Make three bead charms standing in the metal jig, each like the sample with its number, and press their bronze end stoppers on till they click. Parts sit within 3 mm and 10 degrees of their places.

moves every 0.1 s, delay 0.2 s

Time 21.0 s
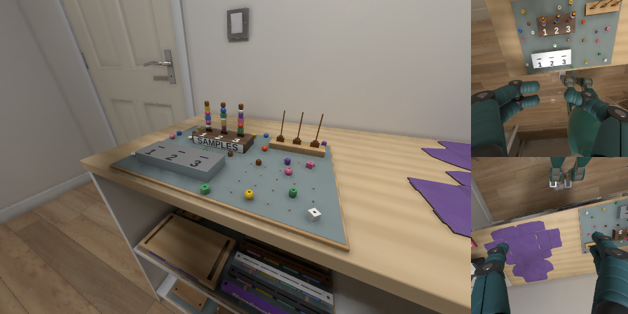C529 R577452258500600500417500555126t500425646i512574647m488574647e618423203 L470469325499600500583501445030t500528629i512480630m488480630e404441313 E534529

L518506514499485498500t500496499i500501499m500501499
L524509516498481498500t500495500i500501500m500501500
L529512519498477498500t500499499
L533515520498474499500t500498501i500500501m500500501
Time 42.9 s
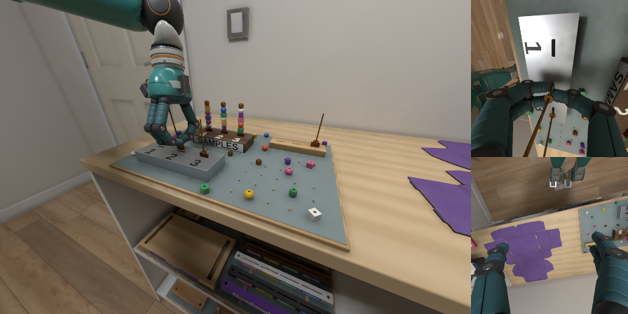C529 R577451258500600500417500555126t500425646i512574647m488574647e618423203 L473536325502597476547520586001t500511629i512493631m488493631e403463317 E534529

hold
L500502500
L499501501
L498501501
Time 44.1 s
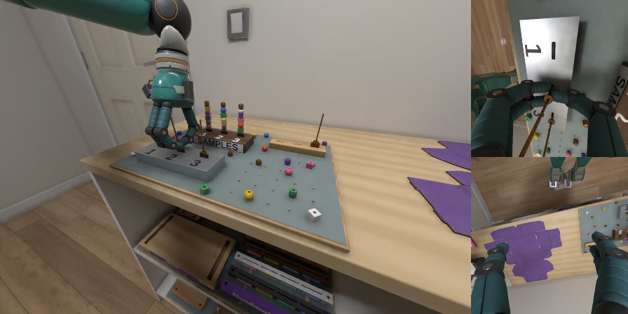C529 R577452258500600500417500555126t500425646i512574647m488574647e618423203 L473539325492598479545522587001t500511628i512493631m488493631e407466320 E534529

hold
hold
hold
hold
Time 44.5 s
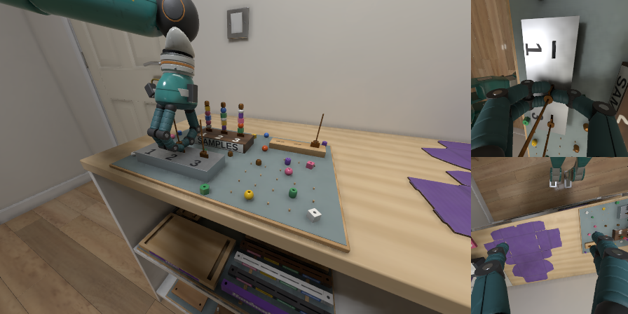C529 R577452258500600500417500555126t500425646i512574647m488574647e618423203 L473539325489598481544522587001t500511628i512493631m488493631e408467321 E534529

Lt500499500
Lt500499500i500501500m500501500
Lt500502500i500498500m500498500
Lt500503500i500497500m500497500
Lt500505500i500495500m500495500
Lt500507500i500491500m500491500
hold
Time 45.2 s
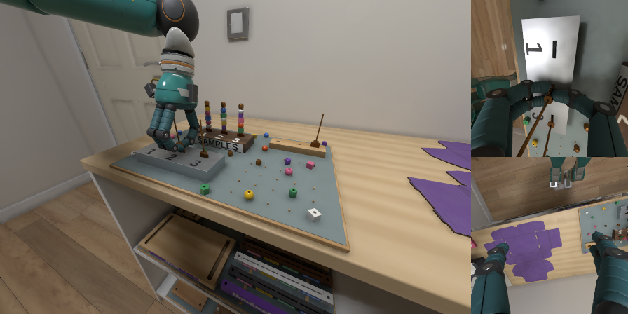C529 R577452258500600500417500555126t500425646i512574647m488574647e618423203 L473539325489598481544522587005t500513629i512491631m488491631e408467321 E534529

Lt500504501i500495500
Lt500501501
Lt500499501
hold
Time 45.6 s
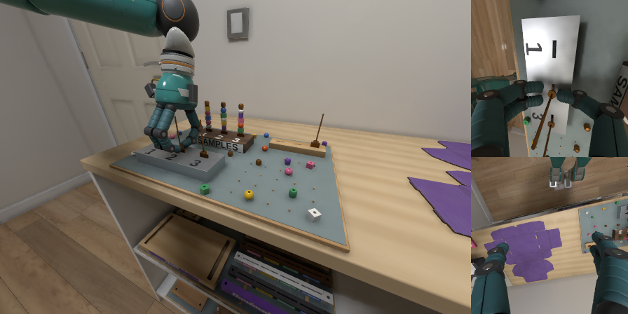C529 R577452258500600500417500555126t500425646i512574647m488574647e618423203 L473539325489598481544522587019t500519629i512483631m488483631e408467321 E534529

hold
hold
hold
L500487500m500501500
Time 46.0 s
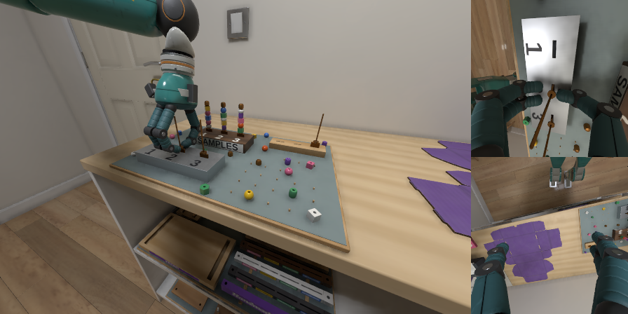C529 R577452258500600500417500555126t500425646i512574647m488574647e618423203 L473539325489598481544522587018t500518630i512483631m488483631e408467321 E534529

L501471500
L503458501
L508453501501499499500
L520460503
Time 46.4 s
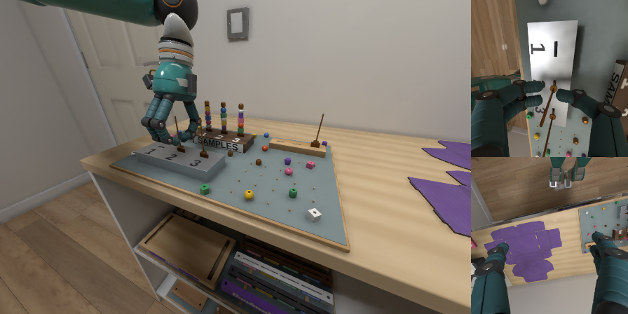C529 R577452258500600500417500555126t500425646i512574647m488574647e618423203 L473530325489598481544522587018t500518630i512483631m488483631e408462320 E534529

L532473505501499499500
L545488507502499499500
L552498508503499499500
L556502509503499498500
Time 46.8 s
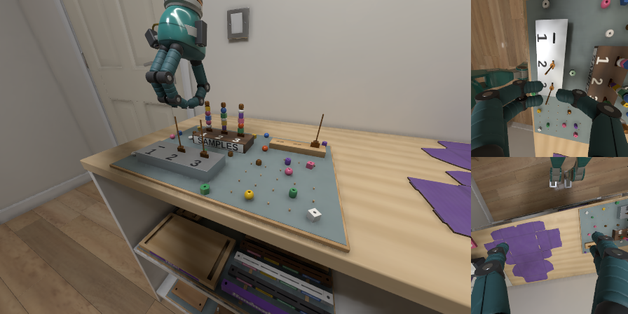C529 R577452258500600500417500555126t500425646i512574647m488574647e618423203 L484515327491598484543519588018t500518630i512483631m488484631e419464326 E534529

L557502509503499498500
L557503508503499498500
L556503509503498498500
L557503509503498498500
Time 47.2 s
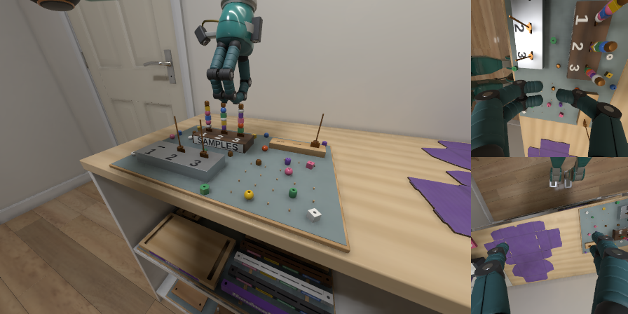C529 R577452258500600500417500555126t500425646i512574647m488574647e618423203 L509516332493599488542514590018t500518630i512483631m488484631e442470332 E534529

L557503509503499498500
L556503509503499498500
L554503509504499498500
L546503507
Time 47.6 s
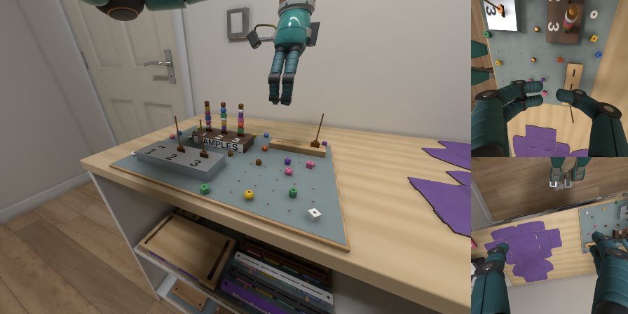C529 R577452258500600500417500555126t500425646i512574647m488574647e618423203 L534517336496599491540510591018t500518630i512483631m488484631e467471331 E534529

L534502506502499498500
L518502504
hold
hold
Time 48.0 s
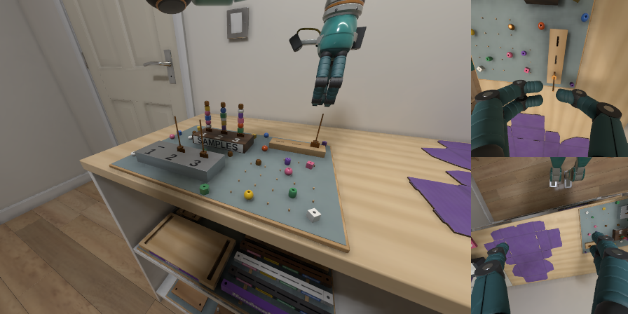C529 R577452258500600500417500555126t500425646i512574647m488574647e618423203 L552518339497600494539506592018t500518630i512483631m488484631e482469327 E534529

hold
L500509500
L500520499
L500531499
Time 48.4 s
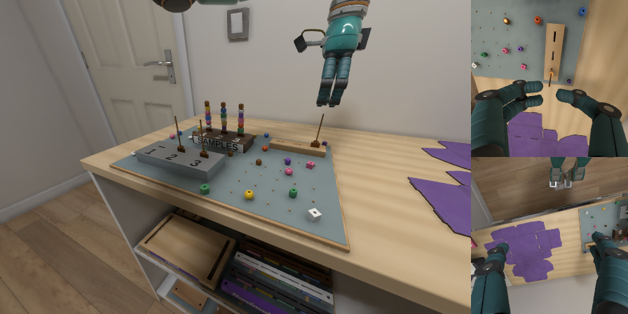C529 R577452258500600500417500555126t500425646i512574647m488574647e618423203 L553518339498600495539506592018t500518630i512483631m488484631e481470327 E534529

L500536500
L500533500
L500524499
L500512499501500500500
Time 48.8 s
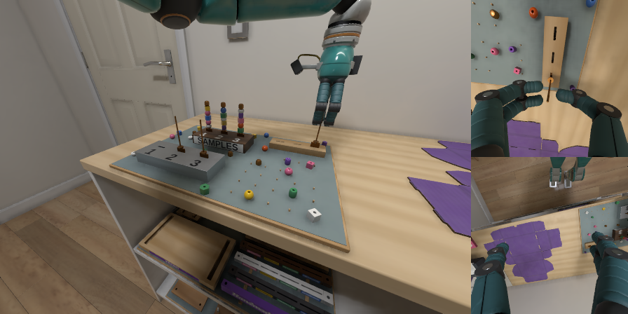C529 R577452258500600500417500555126t500425646i512574647m488574647e618423203 L552532339498600495539506592018t500518630i512483631m488484631e481477326 E534529

L500504500
hold
hold
L500504500
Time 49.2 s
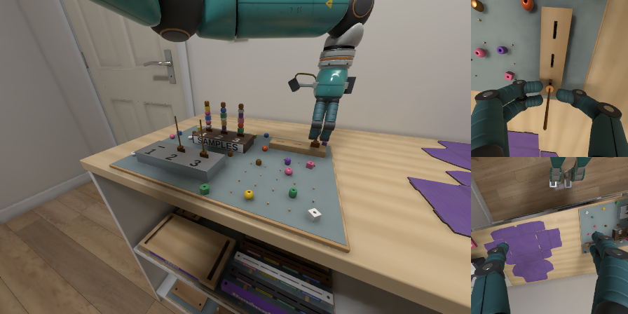C529 R577452258500600500417500555126t500425646i512574647m488574647e618423203 L553537339498600495539505592018t500518630i512483631m488484631e481479326 E534529

L500509500
L499512499
L499512500
L500510500
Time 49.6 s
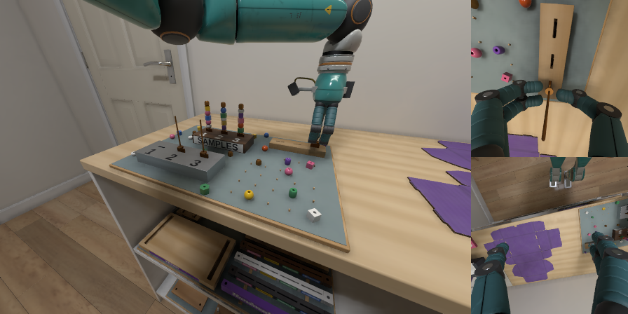C529 R577452258500600500417500555126t500425646i512574647m488574647e618423203 L553540339498600495539505592018t500518630i512483631m488484631e481480326 E534529

L501507500
hold
hold
L500502500t500497501i500504500m500505500
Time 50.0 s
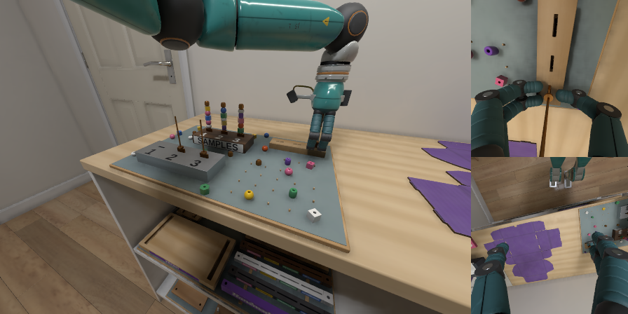C529 R577452258500600500417500555126t500425646i512574647m488574647e618423203 L553543339498600496539505592017t500517629i512483631m488484631e481482325 E534529

Lt500496501i500505500
Li500505500m500506500
Lt500497501i500505500m500506500
Lt500497501i500505500m500506500
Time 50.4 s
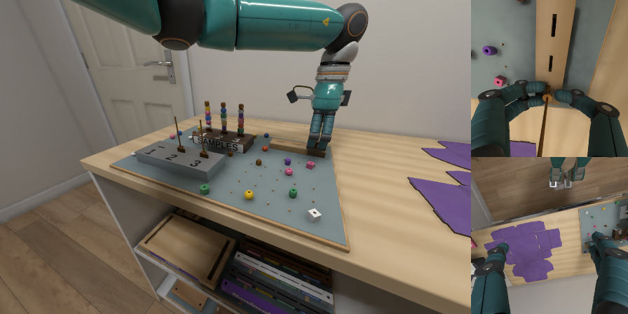C529 R577452258500600500417500555126t500425646i512574647m488574647e618423203 L553543339498600496539505592010t500514629i512487631m488488631e481482325 E534529

Lt500497500i500505500m500501499
Lt500496500i500505500
Lt500500499i500501499m500503498
Lt500500499m500504499
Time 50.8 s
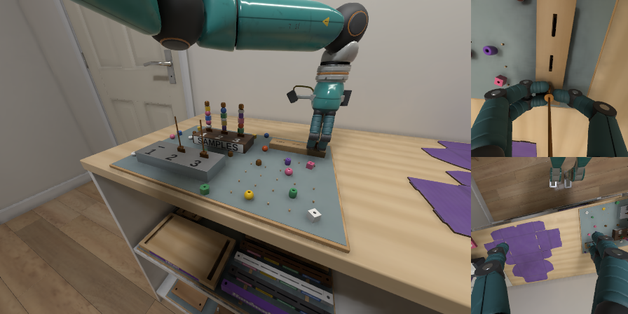C529 R577452258500600500417500555126t500425646i512574647m488574647e618423203 L553543339498600496539505592004t500512630i512492631m488490631e481482325 E534529

Lt500500499i500501498
Li500501499
hold
hold
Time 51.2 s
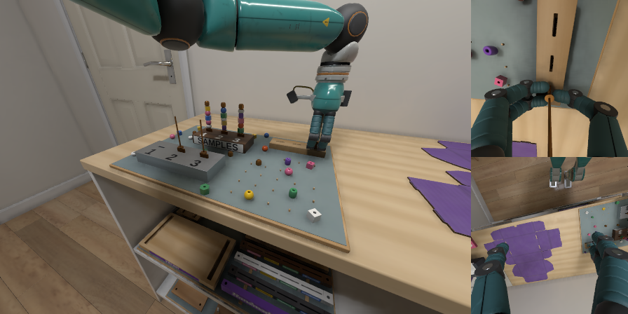C529 R577452258500600500417500555126t500425646i512574647m488574647e618423203 L553543339498600495539505592004t500513629i512492630m488492631e481482325 E534529

L499499500499500501500
L499496500497500501500
L500492501495500502500m500502499
L501487500493500503500t500498500
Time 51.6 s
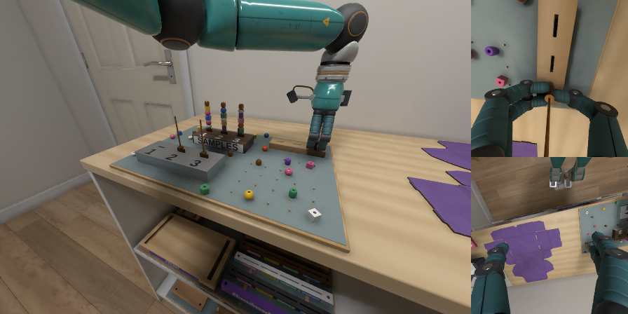C529 R577452258500600500417500555126t500425646i512574647m488574647e618423203 L552542339497600493539507592004t500513629i512492630m488492631e482482325 E534529

L501484500491500504500
L500482500491500504500i500501500m500502499
L500473500494500502500m500502499
L498463500i500502499
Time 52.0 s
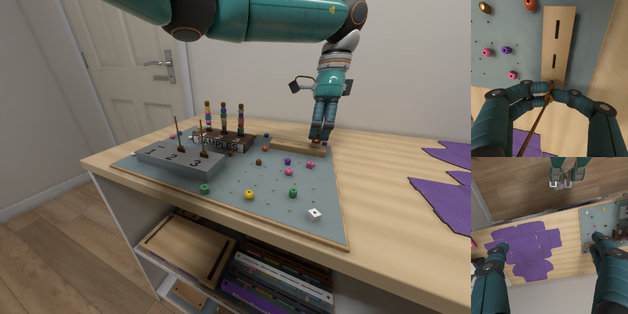C529 R577452258500600500417500555126t500425646i512574647m488574647e618423203 L553536339492598481538520590002t500512629i512492630m488493630e487478323 E534529

L491459499499500500500
L483462499499500499500t500498499
L472472499i500501500e465483515
L460485498499500499500e453488517
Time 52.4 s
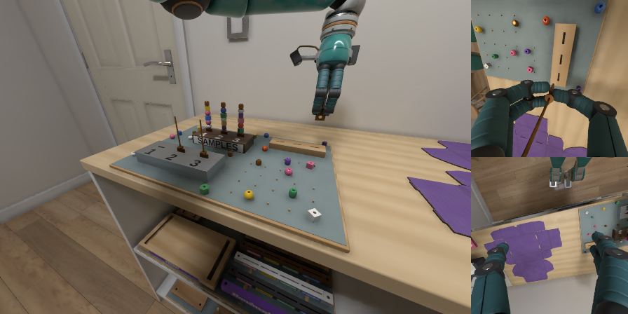C529 R577452258500600500417500555126t500425646i512574647m488574647e618423203 L549519338493597479538522590002t500512629i512493630m488494630e483470326 E534529

L450495497499500498500
L444502497499500498500
L443503497
L443504496498500499500
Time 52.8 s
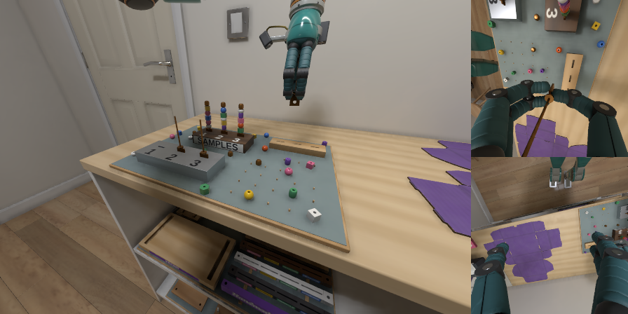C529 R577452258500600500417500555126t500425646i512574647m488574647e618423203 L528515337495598479539521590002t500511629i512493630m488494630e459468333 E534529

L443504496498500498500
L442504497498500498500
L442504497499501498500
L443504497
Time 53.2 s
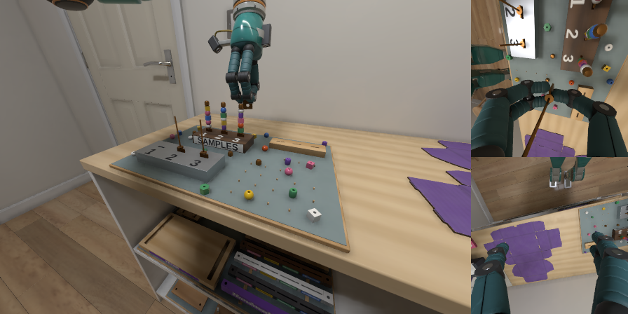C529 R577452258500600500417500555126t500425646i512574647m488574647e618423203 L503517334498597477540522589002t500511629i512493630m488494630e432467331 E534529

L443504496499500499500
L443504497498500498500
L446506497499500498500
L450511497
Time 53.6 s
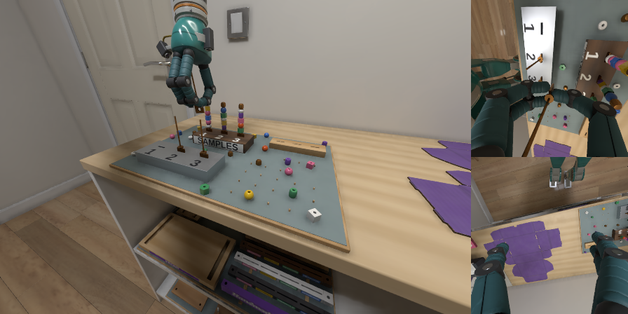C529 R577452258500600500417500555126t500425646i512574647m488574647e618423203 L477519332501597475541522589002t500511629i512493630m488494630e407459320 E534529

L461519498499500499500
L474527499
L487531500
L495529500500500499500
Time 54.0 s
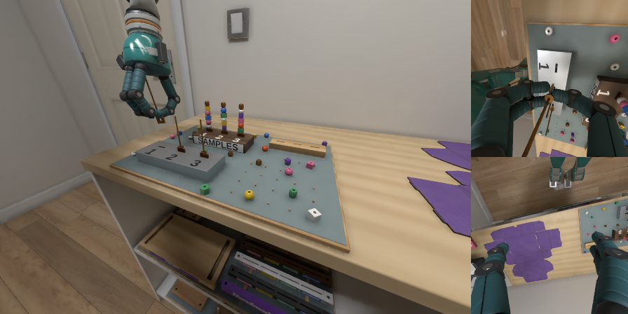C529 R577452258500600500417500555126t500425646i512574647m488574647e618423203 L460527331503597474541523588002t500511629i512493630m488494630e396451310 E534529

L499517500
L500506500
hold
hold
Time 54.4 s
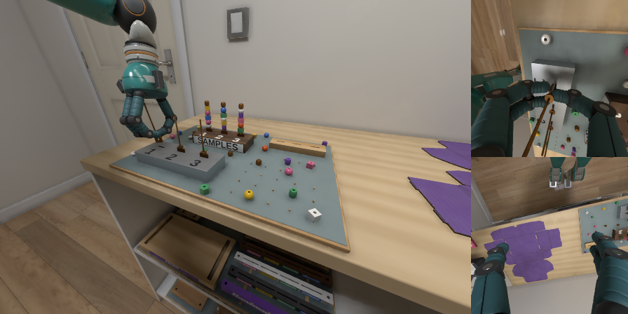C529 R577451258500600500417500555126t500425646i512574647m488574647e618423203 L459535331504596474541522588002t500511629i512493630m488494630e396454310 E534529

L501501500501506502500
L501503501502511504500
L501504501
L501504500500502501500
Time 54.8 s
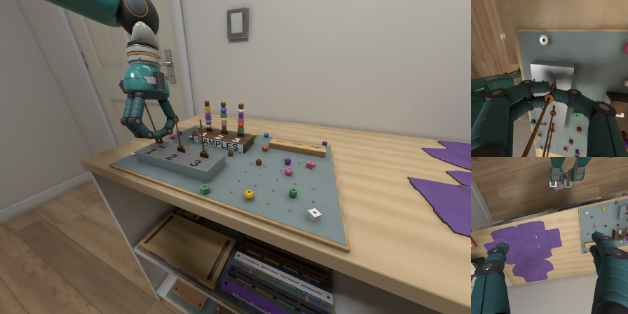C529 R577452258500600500417500555126t500425646i512574647m488574647e618423203 L459536331499597475548522585002t500511629i512493630m488494630e397456312 E534529

hold
hold
Li500502499m500501501
hold
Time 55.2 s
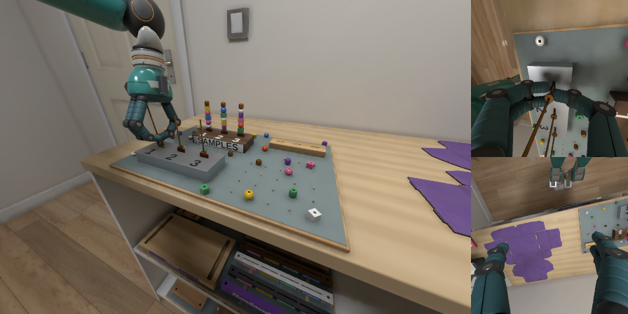C529 R577452258500600500417500555126t500425646i512574647m488574647e618423203 L459537331498597475549523584002t500511629i512493630m488494630e398457313 E534529

hold
L499501500501500500500
L499502501
L500503500t500498499m500502499
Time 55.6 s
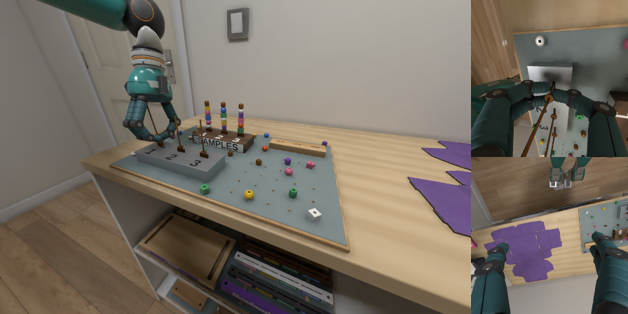C529 R577452258500600500417500555126t500425646i512574647m488574647e618423203 L459537331498597476549522584001t500511629i512493630m488493632e398457313 E534529

hold
L499501500
L498501501
L498500501
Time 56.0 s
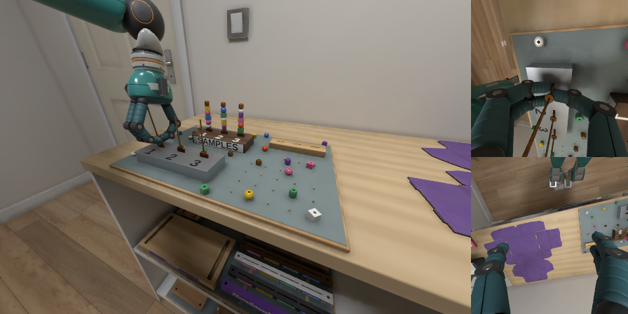C529 R577452258500600500417500555126t500425646i512574647m488574647e618423203 L459538331498597476549522584001t500511629i512493630m488494631e398457313 E534529

L498500501
L499501500501501503500
L501502499503501507500
L503503499504500509500
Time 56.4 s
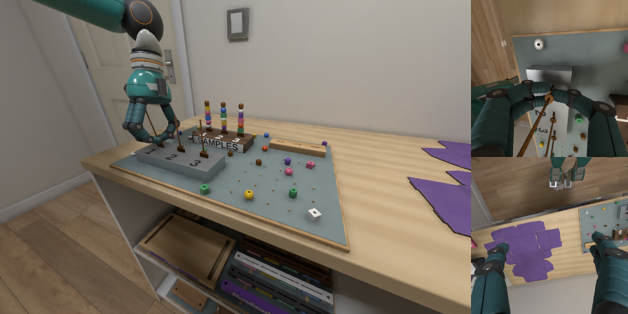C529 R577452258500600500417500555126t500425646i512574647m488574647e618423203 L458538332496597476549522584001t500511629i512493630m488494631e398457313 E534529

L503503499503499508500
L502502499502500505500
L501501499
hold
